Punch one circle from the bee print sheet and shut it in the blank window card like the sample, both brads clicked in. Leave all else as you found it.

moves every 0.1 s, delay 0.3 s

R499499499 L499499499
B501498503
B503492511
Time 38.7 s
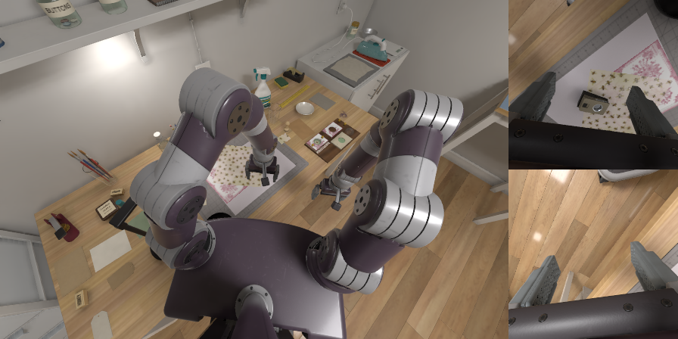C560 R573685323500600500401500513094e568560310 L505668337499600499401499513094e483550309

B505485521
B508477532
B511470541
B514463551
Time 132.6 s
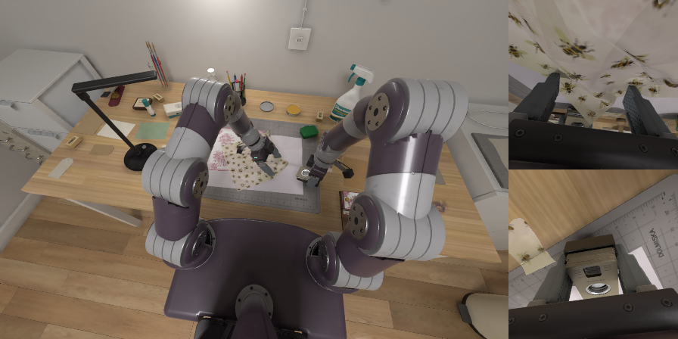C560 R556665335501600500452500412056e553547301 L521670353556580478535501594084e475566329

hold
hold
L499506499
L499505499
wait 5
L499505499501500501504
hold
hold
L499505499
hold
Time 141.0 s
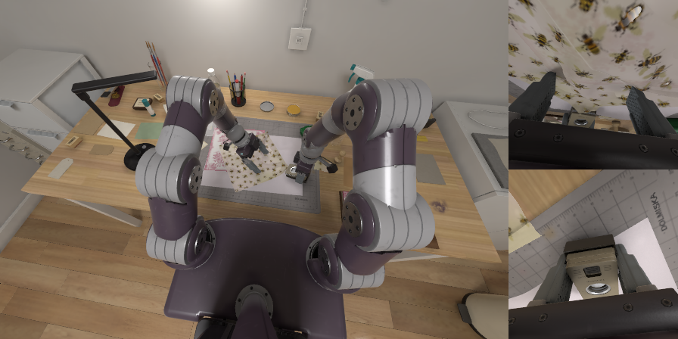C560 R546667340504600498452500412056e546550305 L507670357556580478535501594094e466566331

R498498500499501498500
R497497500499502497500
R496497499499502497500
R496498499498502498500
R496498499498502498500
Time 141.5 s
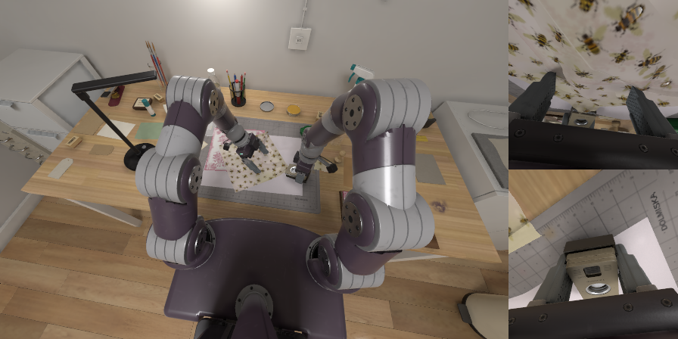C560 R545667340505600497451500413056e545550305 L507670357556580478535501594094e466566331

R497498500499502498500
hold
R499499499
hold
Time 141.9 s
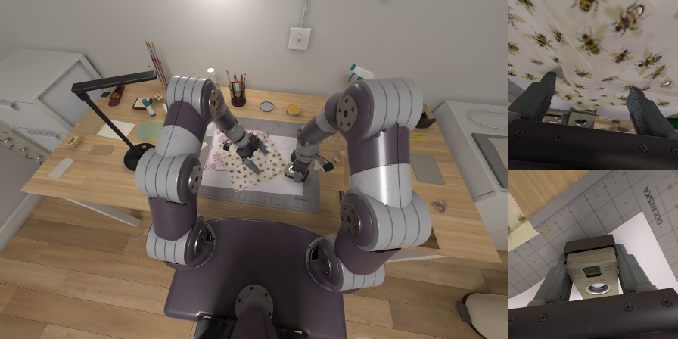C560 R544666340509599495449500414056e543550306 L507670357556580478535501594094e466566331

hold
R497499499500504500500
R494500498500509500500
R493500498500510501500
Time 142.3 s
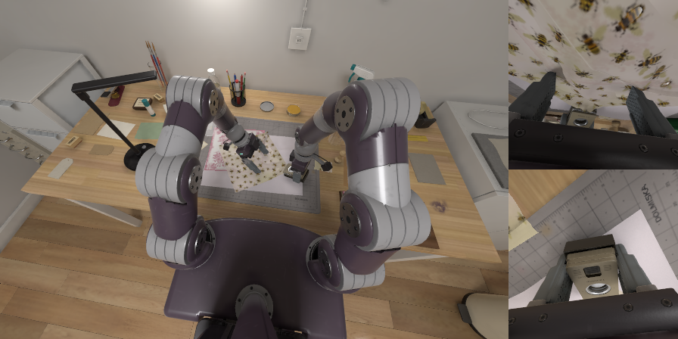C560 R543666340510599494448500415056e543551306 L507670357556580478535501594094e466566331

R493500498501509501500
R493500499501509501500
R493499499501510501500
R493499499501510501500
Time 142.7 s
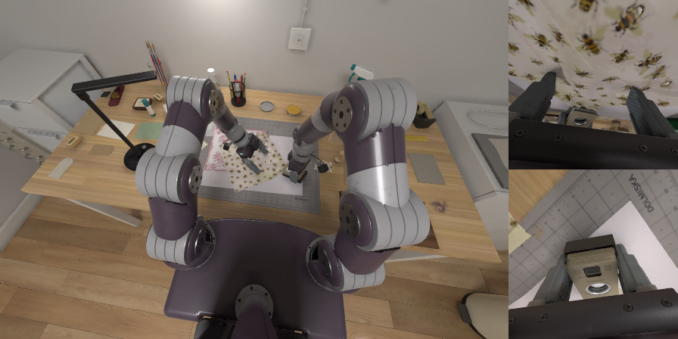C560 R541666339509599493439500420056e542551306 L507670357556580478535501594094e466566331

R493500499501509501500
hold
R498499500500502501500
hold
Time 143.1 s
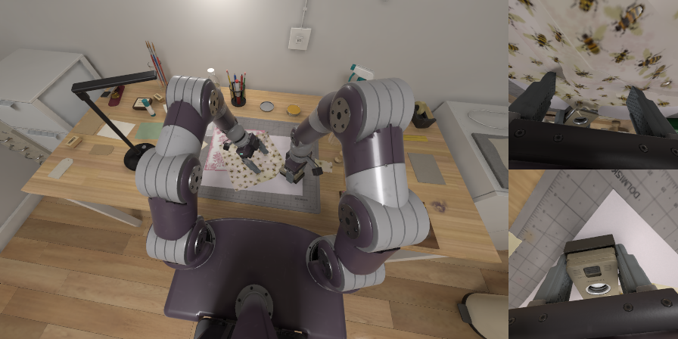C560 R538667339507600494427501432056e541551306 L507670357556580478535501594094e466566331

hold
hold
hold
hold
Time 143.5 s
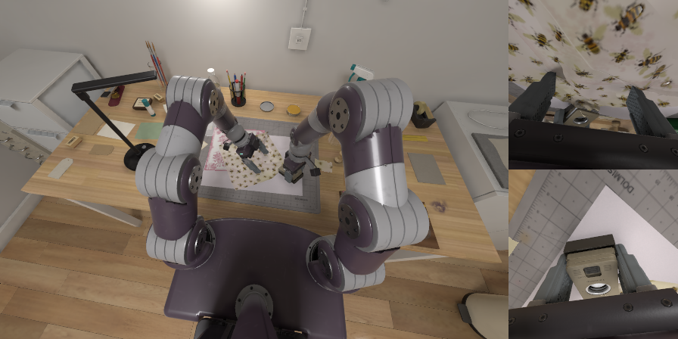C560 R537667339505600494425500434056e541551306 L507670357556580478535501594094e466566331

hold
R504499499500495499500
R507498499500490499500
R508498500499489499500
R508499500499489499500
R507499500500490499500
R506499500500491500500
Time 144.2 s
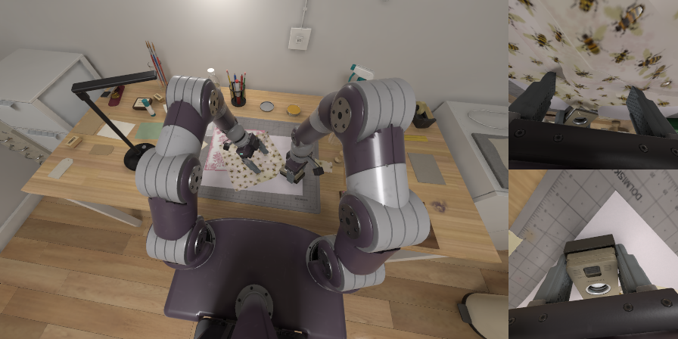C560 R539666339507600494431500427056e541551306 L507670357556580478535501594094e466566331

R506499501500492500500
R506499501500493500500
R504499500500496500500
hold
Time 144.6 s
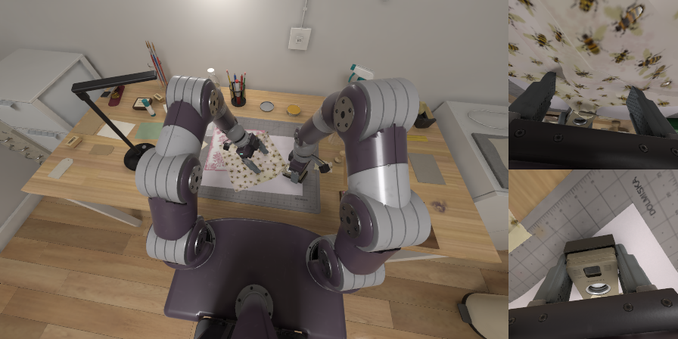C560 R542666339508599494443500418056e543551306 L507670357556580478535501594094e466566331

hold
hold
R498496498497499495500
R497493497494499489500
R496492497492500487500
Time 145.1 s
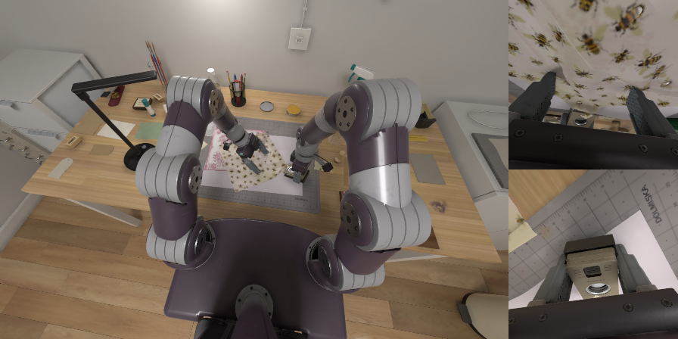C560 R544666340509599494447500415056e544551306 L507670357556580478535501594094e466566331

R496493497493501488500
R498496498496500493500
R499498499
hold
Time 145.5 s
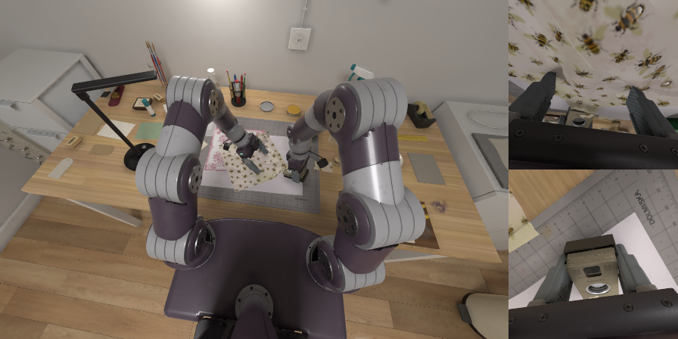C560 R543664339521597487448500415056e539552307 L507670357556580478535501594094e466566331

hold
R499499500
R497500501
R497500501
R497499501
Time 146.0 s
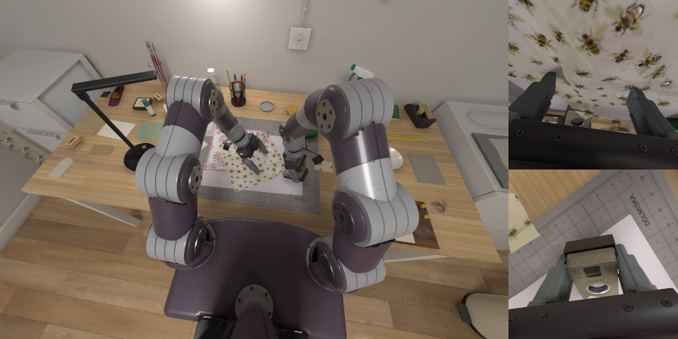C560 R542663338527595484448500415056e537553308 L507670357556580478535501594094e466566331

hold
hold
hold
R498499500500501500500
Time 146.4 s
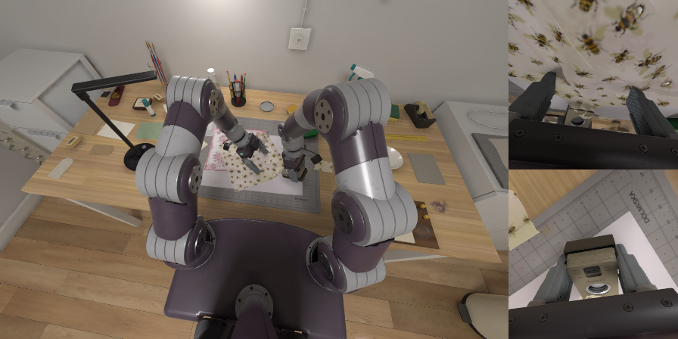C560 R541664339527595483448500415056e536553309 L507670357556580478535501594094e466566331

R497500501500502500500
R496500501500503500500
R496499500
R498499499500501500500
hold
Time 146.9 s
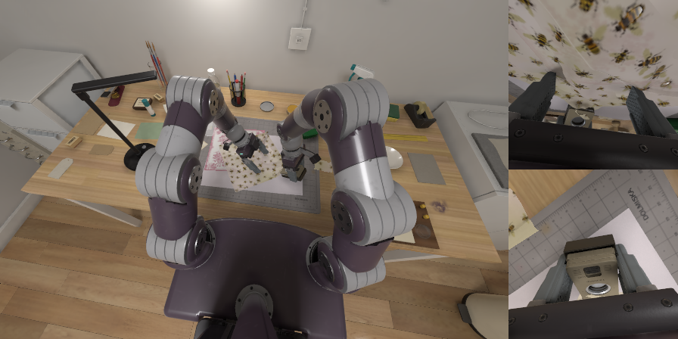C560 R540664339527595483447500415056e536554309 L507670357556580478535501594094e466566331

R500499500
hold
hold
R498499499500503500500
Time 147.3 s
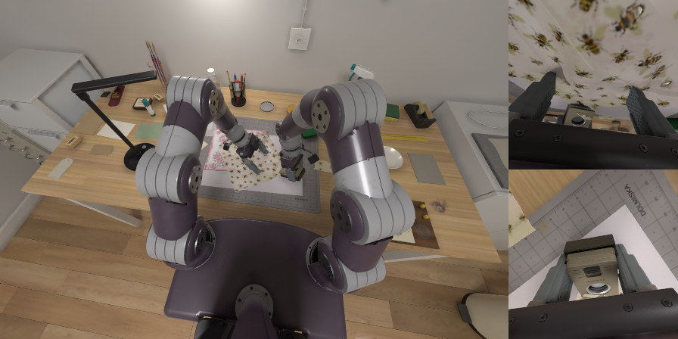C560 R539664339527595482445500417056e535554309 L507670357556580478535501594094e466566331

R496499499500506500500
R495499500500507500500
R496499500500506500500
R498499500500504500500
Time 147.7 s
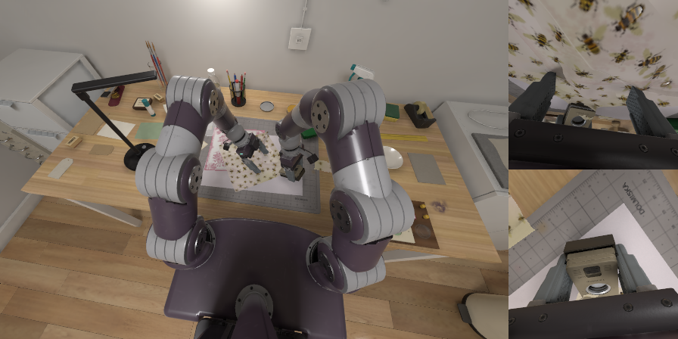C560 R539664339526595481442500419056e535554309 L507670357556580478535501594094e466566331

R499499499
hold
hold
hold
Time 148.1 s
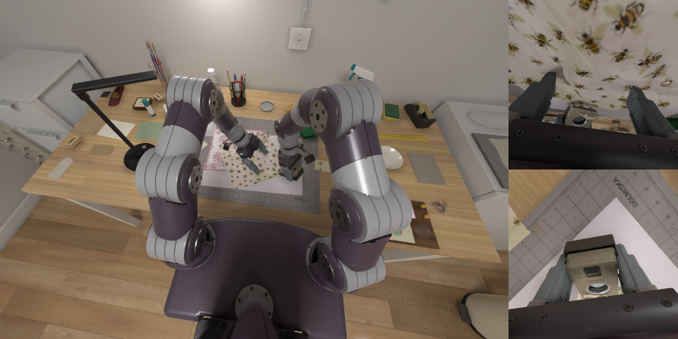C560 R537664340525595479436500423056e535555310 L507670357556580478535501594094e466566331

hold
hold
R501499499
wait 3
R502499499501497500500
R504499499500494500500
R505499499499493500500
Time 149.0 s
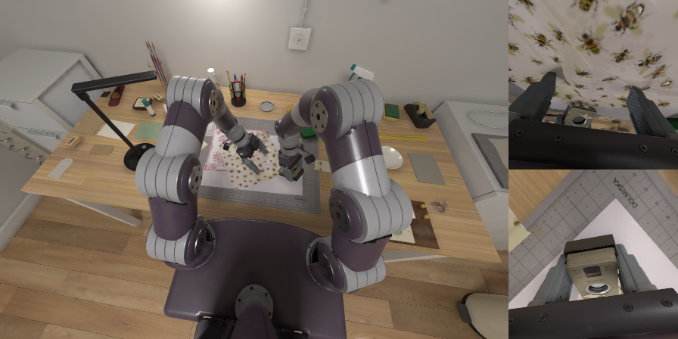C560 R537664339525595479436500423056e535555310 L507670357556580478535501594094e466566331

R504498500499493498500
R502497501497495495500
R500496501496497492500
R499498501497499494500
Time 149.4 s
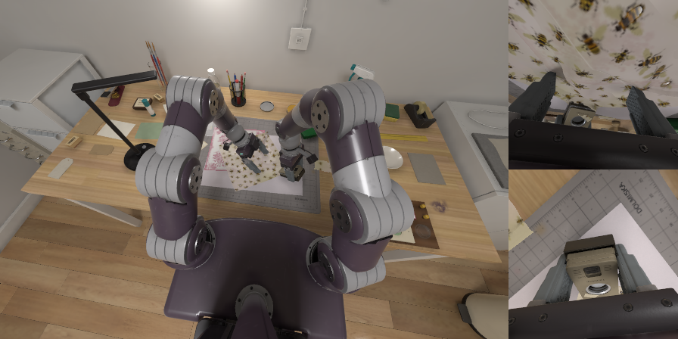C560 R539664339526594481442500419056e535554310 L507670357556580478535501594094e466566331

hold
R500499499
hold
hold
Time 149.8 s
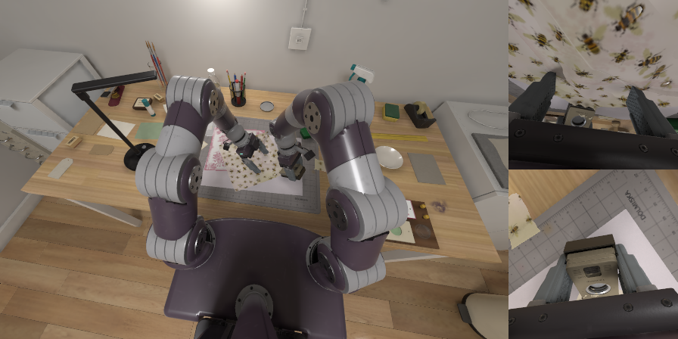C560 R539663340536591478446501416056e533556311 L507670357556580478535501594094e467566331

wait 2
R500501499
R500501499500500501500
hold
R500501499
hold
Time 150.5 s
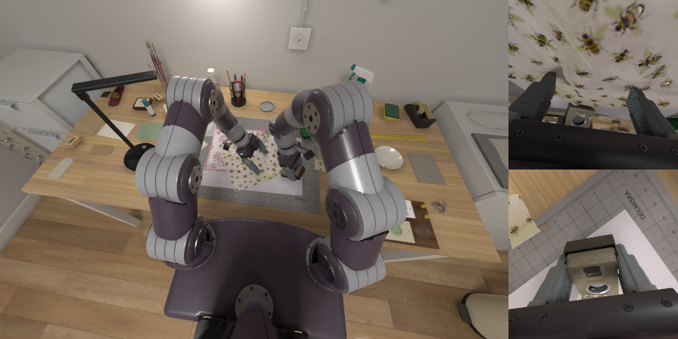C560 R539663340535591478446501416056e532556311 L507670357556580478535501594094e466566331

hold
R499500500
R498499500
R497499501
R497499502
hold
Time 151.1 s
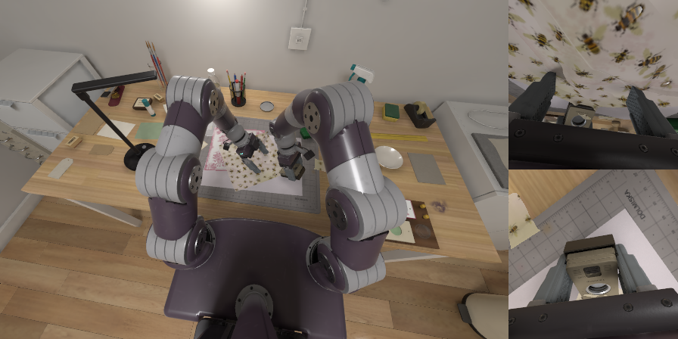C560 R539663340535591478446500416056e533556311 L507670357556580478535501594094e466566331

hold
hold
R503499497501499501500
R507499495502499504500
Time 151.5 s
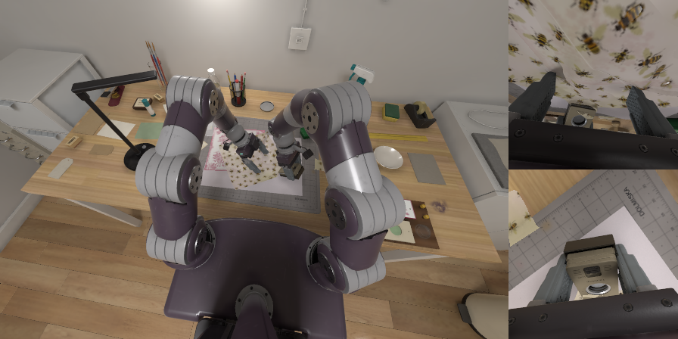C560 R538663340535591477446500416056e532557312 L507670357556580478535501594094e466566331

R509501494504500507500
R509503494506500508500
R508504494506500509500
R508503494506500509500
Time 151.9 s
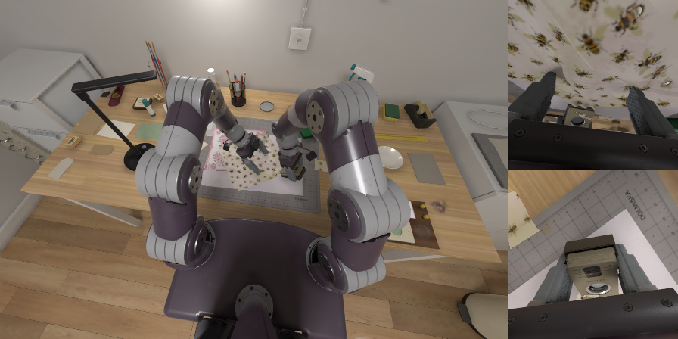C560 R540663339531593480447500415056e534555310 L507670357557580478535501594094e467566331

R511502493506499508500
R513502492505498507500
R514501492504498507500
R513501493503498506500
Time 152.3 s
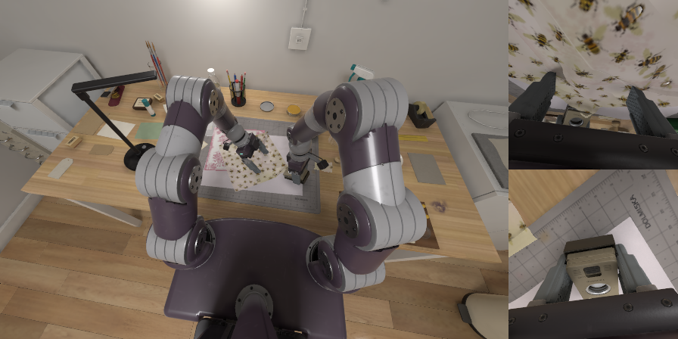C560 R544665337519598489447500415056e540551306 L507670357556580478535501594094e466566331

R508500495502499504500
hold
hold
hold
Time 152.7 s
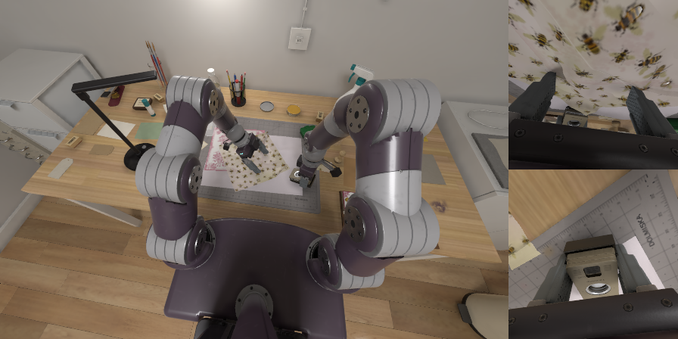C560 R550666334509599495449500414056e546548303 L507670357556580478535501594094e466566331

hold
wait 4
R498487501500504500500
R494477503500508500500
R485482509500507500500
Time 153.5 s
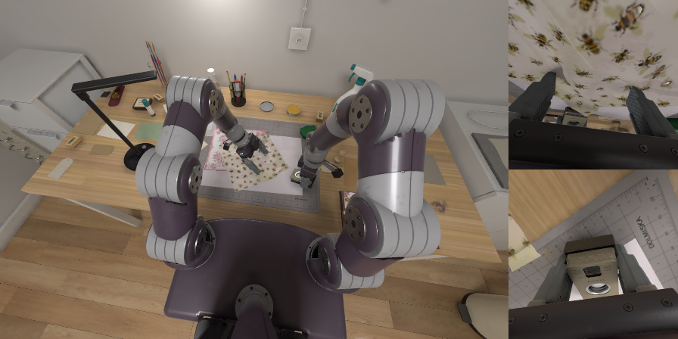C560 R550666334508600495449500414056e547548302 L507670357556580478535501594094e466566331

R476493517500504500500
R472499520500503500500
R472500519500503501500
R477503515500503501500
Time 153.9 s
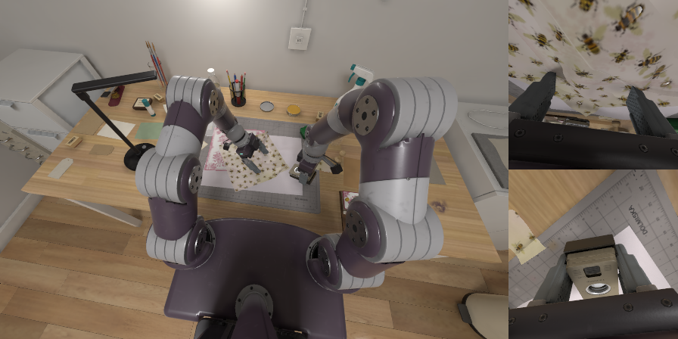C560 R547659336508600495442500418056e546545299 L507670357556580479535501594094e466566331

R483507512
R492510505501501501500
R500511499
R504511496
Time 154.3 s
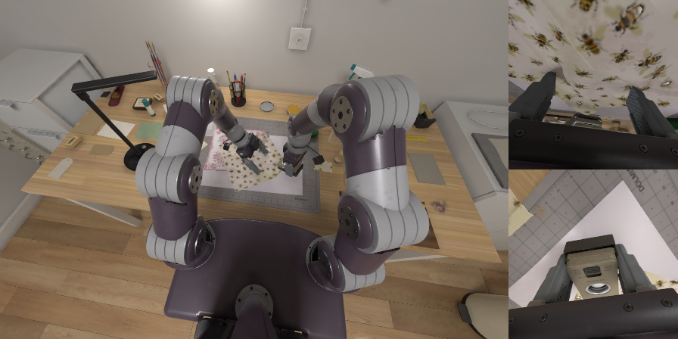C560 R535660344508599493438500421056e540549305 L507670357556580478535501594094e466566331

R505510496
R507506494
R509502492
R509500492
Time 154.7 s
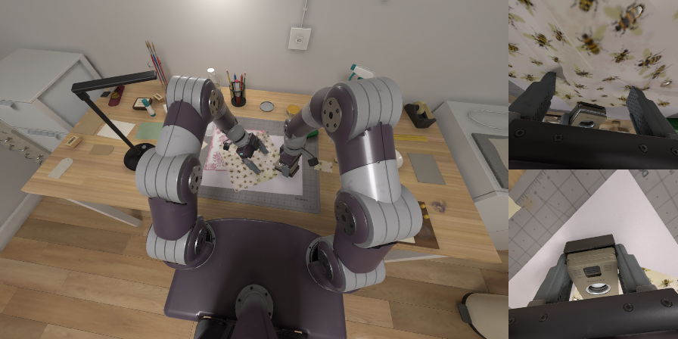C560 R534665345507600494438500422056e539552308 L507670357556580478535501594094e466566331

R509499491
R510499491
R510499491
R510499491
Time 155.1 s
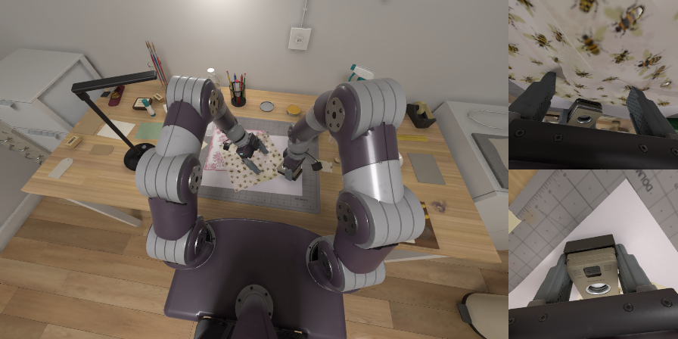C560 R537667342507600494438500422056e540552307 L507670357556580478535501594094e466566331

R510499491
R510499492
R510499492
R511499492500499499500
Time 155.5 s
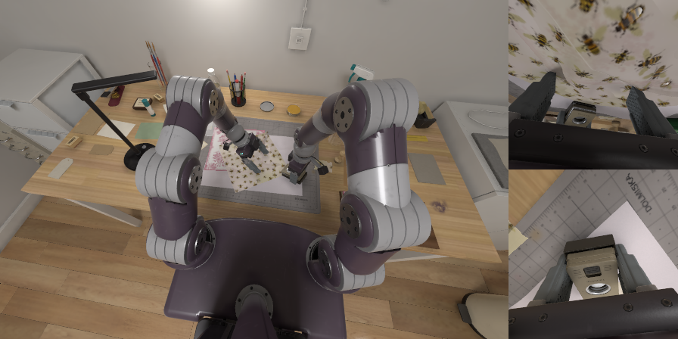C560 R542667338507600494438500422056e543551305 L507670357556580478535501594094e466566331

R512498492500497499500
R514496494500494500500
R514495496499491500500
R509496498
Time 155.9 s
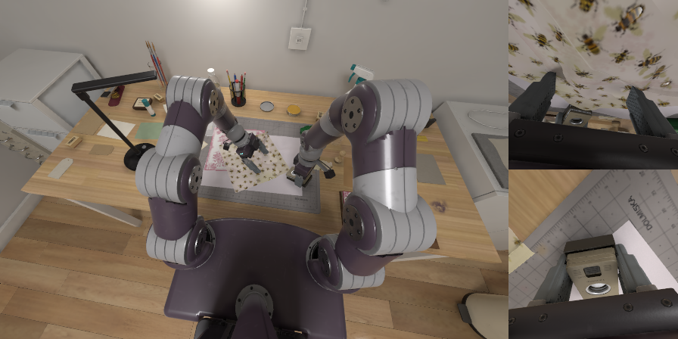C560 R546667335508600494438500421056e545549304 L507670357556580478535501594094e466566331

R503498499500498499500
hold
hold
R495500499501503502500
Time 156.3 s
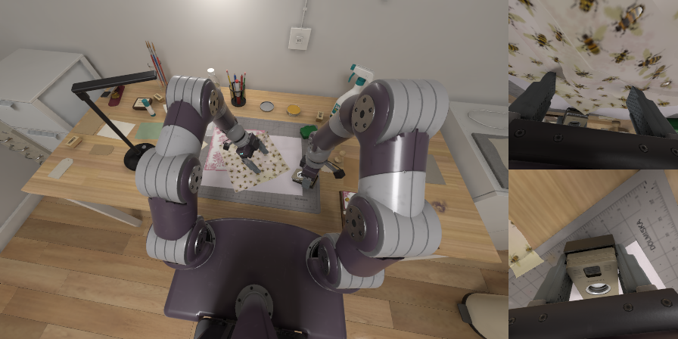C560 R552666333508600494446499416056e548548302 L507670357556580478535501594094e466566331

R491501499503506503500
R490501499503506504500
R490501499502506504500
R492501499502504503500
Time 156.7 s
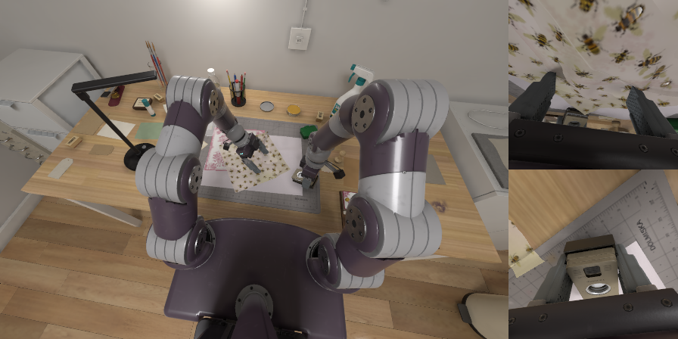C560 R551666333508600495445500417056e548548302 L507670357556580478535501594094e466566331

R494500500
R496499500
hold
R500499500500501500500
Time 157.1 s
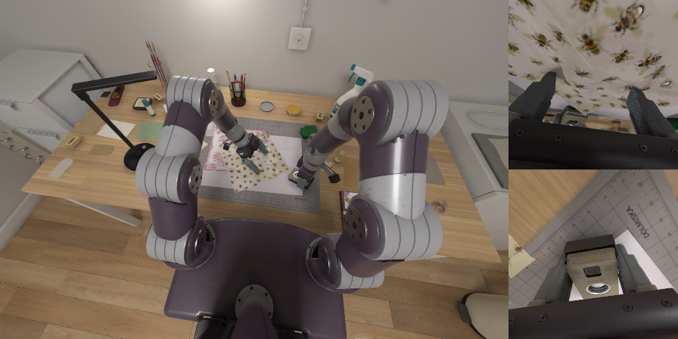C560 R547667333503600498438500421056e547548301 L507670357556580478535501594094e466566331

hold
hold
R499499500
R498499500
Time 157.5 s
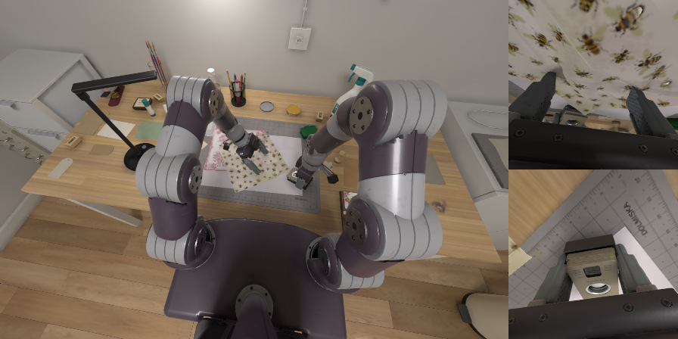C560 R546667333502600498438500422056e547548301 L507670357556580478535501594094e466566331

R497499500
R498499500
R499499500
hold
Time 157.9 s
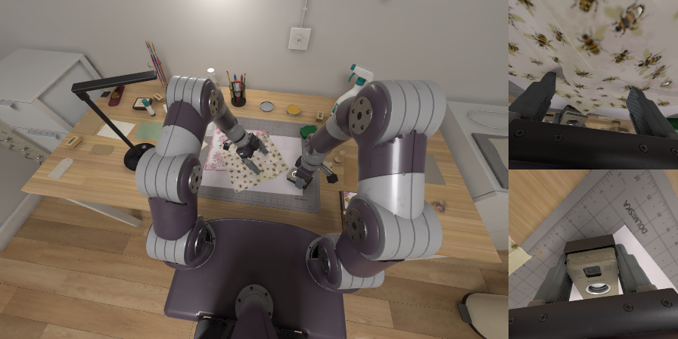C560 R546667333502600498437500422056e547548301 L507670357556580478535501594094e466566331

hold
R499499500
R498498501
R498498501
R498499500
hold
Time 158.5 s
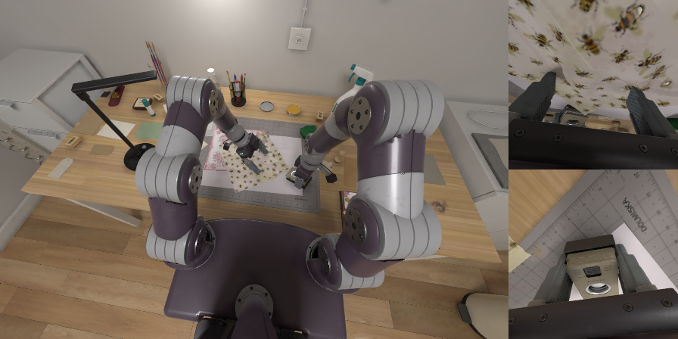C560 R545667334502600498437500422056e546548301 L507670357556580478535501594094e466566331

hold
hold
R499498500499500499500
R499498501499500498500
R498498502499500498500
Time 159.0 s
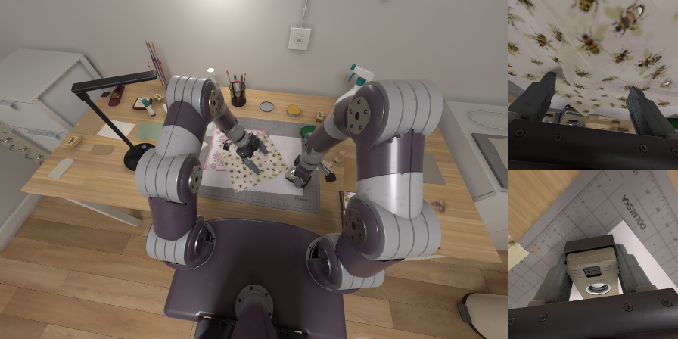C560 R544666334502600498437500422056e546548302 L507670357556580478535501594094e466566331

R498498501498500498500
R499499501498499498500
R499499501498500498500
R499499500499500498500
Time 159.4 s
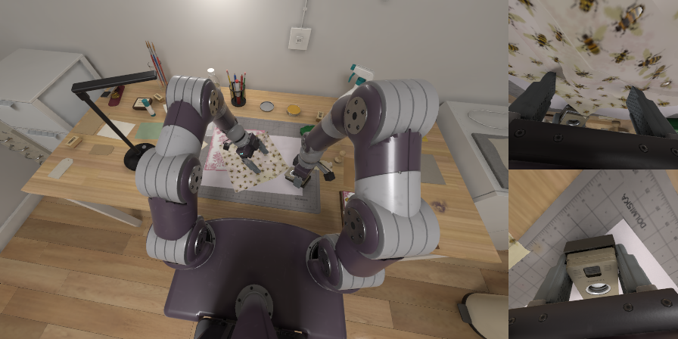C560 R544666334504600497438500422056e545548302 L507670357556580478535501594094e466566331

hold
hold
hold
R499498500499500499500
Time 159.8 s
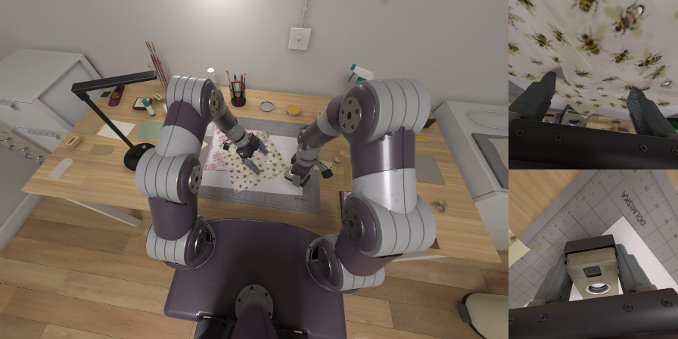C560 R544666335508599494438500422056e544549303 L507670357556580478535501594094e466566331

R498497501497500497500
R497497502497500496500
R497498502497500496500
R497498502497500496500
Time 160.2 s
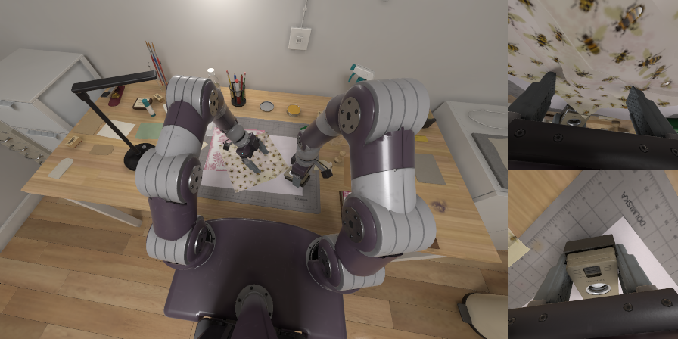C560 R543666335509599493438500422056e543549303 L507670357556580478535501594094e466566331

R498497502497500496500
R499498500
hold
hold
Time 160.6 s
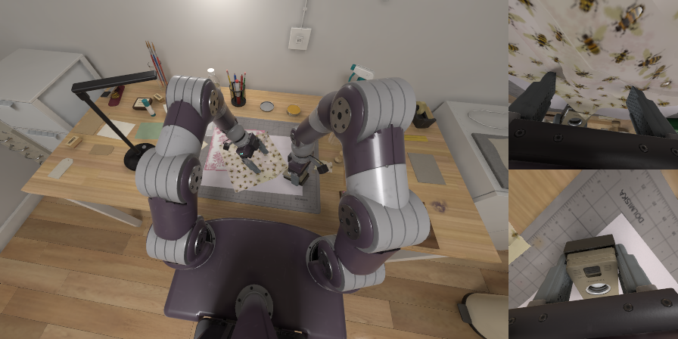C560 R542665336515598488438500422056e541551305 L507670357556580478535501594094e466566331

R502500498502500502500
R504502496504500504500
R505502495505500506500
R505502495504500506500
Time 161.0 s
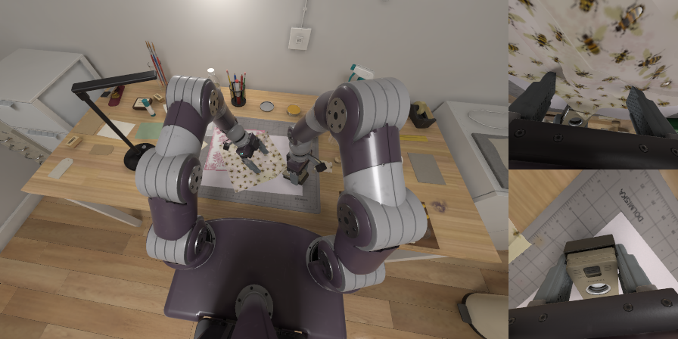C560 R542665336517598487438500422056e540551306 L507670357556580478535501594094e466566331

R506501495504500505500
R506500495504500504500
R505500494503500504500
R505500495503500504500
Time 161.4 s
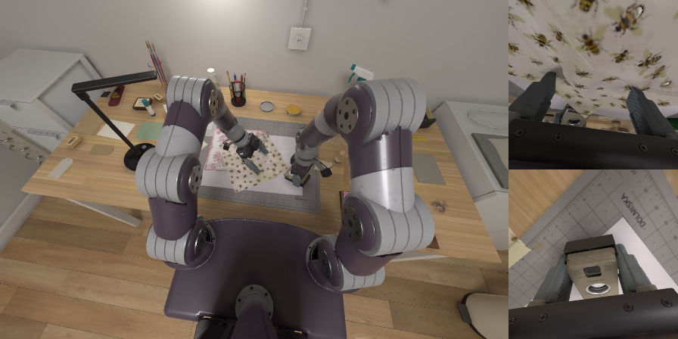C560 R544666335509599493438500422056e543549304 L507670357556580478535501594094e466566331

R503500497
hold
hold
hold
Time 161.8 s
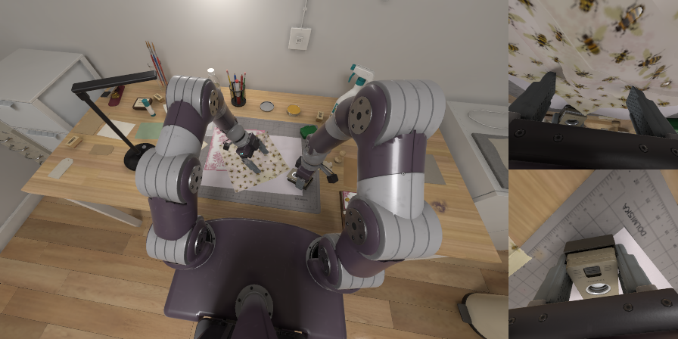C560 R546667333504600497438500422056e547548301 L507670357556580478535501594094e466566331

hold
R499499500
R497498501
R497498502
R497498502
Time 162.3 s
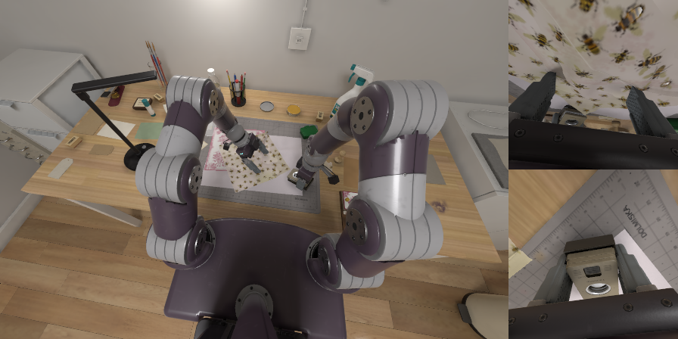C560 R547667332502600498438500422056e547548301 L507670357556580478535501594094e466566331

hold
hold
hold
R499499500
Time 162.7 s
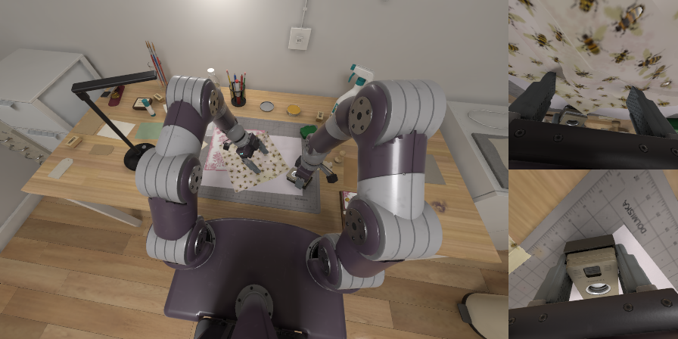C560 R546666333503600498438500422056e547548301 L507670357556580478535501594094e466566331

R498499500
R498499501
R498498501
hold
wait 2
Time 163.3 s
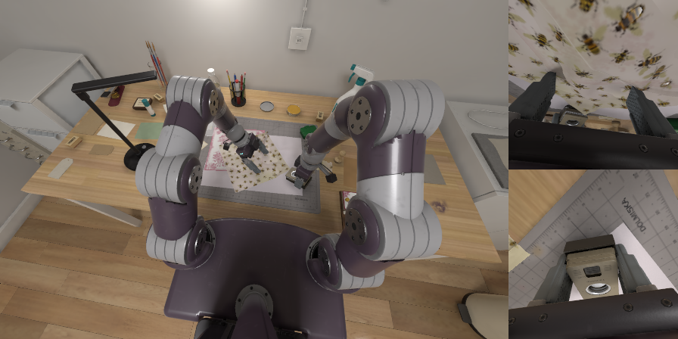C560 R545666334503600498438500422056e546548301 L507670357556580478535501594094e466566331

hold
R499498500
hold
hold
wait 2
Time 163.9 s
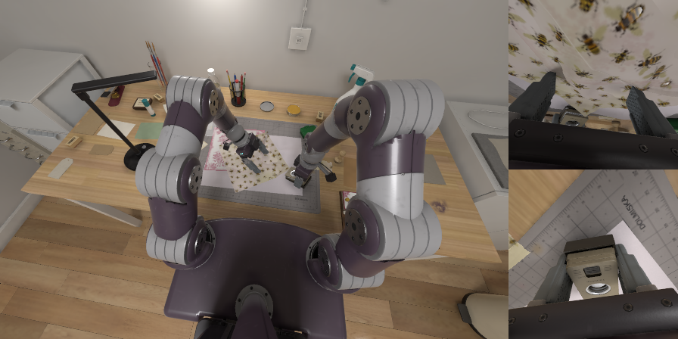C560 R544666334502600498438500422056e546548301 L507670357556580478535501594094e466566331

R499499500
hold
R499500500
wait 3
R500500499503500504500
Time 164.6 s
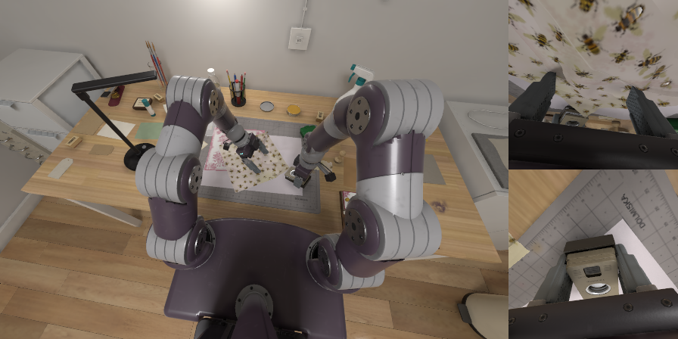C560 R544666334503600498438500422056e546548301 L507670357556580478535501594094e466566331

R500501499505500507500
R500501499506500507500
R500501499506500507500
hold
